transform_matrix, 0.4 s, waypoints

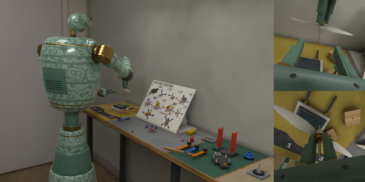R 548 -128 1051, 0 0 -100, 22 -98 0, 15. L 446 -68 1025, 87 -48 -10, -49 -87 -1, 60. Base. Camera -1519 -1202 1483, 89 41 -20, 43 -90 3
right matrix: 0.976 0.219 0.002 0.548 0.219 -0.976 -0.003 -0.128 0.001 0.003 -1.000 1.051; gripper: 0.015
left matrix: 0.083 -0.485 0.870 0.446 -0.058 -0.874 -0.482 -0.068 0.995 -0.011 -0.100 1.025; gripper: 0.060
base: 0.000 0.000 0.000

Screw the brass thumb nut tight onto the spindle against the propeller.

right matrix: 0.937 0.350 0.002 0.548 0.350 -0.937 -0.003 -0.127 0.001 0.003 -1.000 1.052; gripper: 0.011
left matrix: 0.090 -0.485 0.870 0.480 -0.062 -0.874 -0.481 -0.089 0.994 -0.011 -0.109 1.019; gripper: 0.034
